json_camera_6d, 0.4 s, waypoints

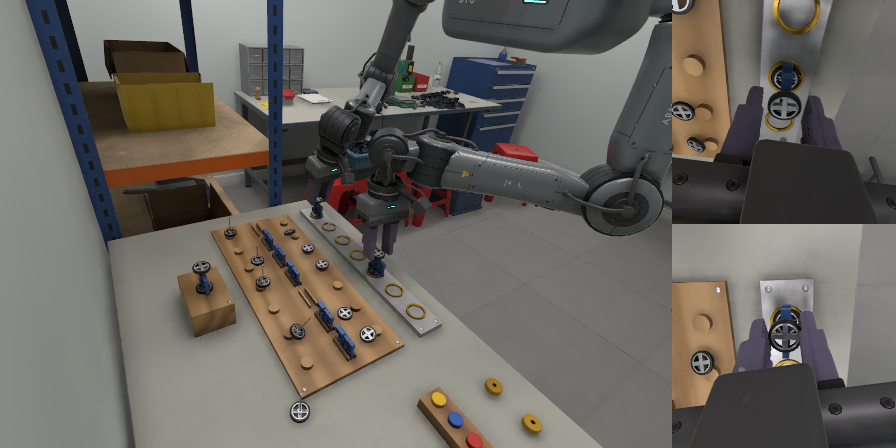R -48 -70 893, -27 69 68, 75 -29 59, 28. L 87 53 713, -4 89 45, 87 -19 45, 36. Base. Camera 481, 9 -84 -53
{"right": {"position": [-0.048, -0.070, 0.893], "rotation": [-0.598, -0.670, 0.440, 0.754, -0.286, 0.591], "gripper": 0.028}, "left": {"position": [0.087, 0.053, 0.713], "rotation": [-0.487, -0.413, 0.770, 0.873, -0.191, 0.449], "gripper": 0.036}, "base": [0.000, 0.000, 0.000]}

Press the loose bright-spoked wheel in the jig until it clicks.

{"right": {"position": [-0.048, -0.065, 0.899], "rotation": [-0.599, -0.670, 0.438, 0.755, -0.290, 0.588], "gripper": 0.000}, "left": {"position": [0.090, 0.046, 0.708], "rotation": [-0.480, -0.499, 0.721, 0.873, -0.193, 0.447], "gripper": 0.036}, "base": [0.000, 0.000, 0.000]}
